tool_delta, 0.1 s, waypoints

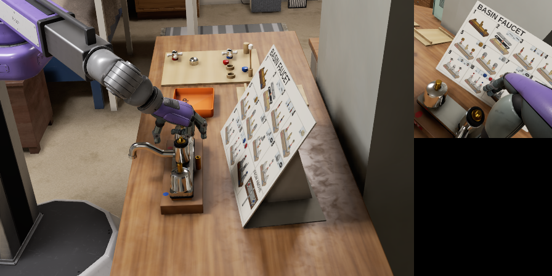R -92 694 1128, 1 98 19, 99 -4 17, 93, tips 16 -10 122, 23 103 119, 7 103 123, -9 31 78, -18 32 70. Camera 824, -2 53 85, 100 4 0

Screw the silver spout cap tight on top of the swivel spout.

R531510497500499500485t499512500i500491503m500489500r500500499l500500501
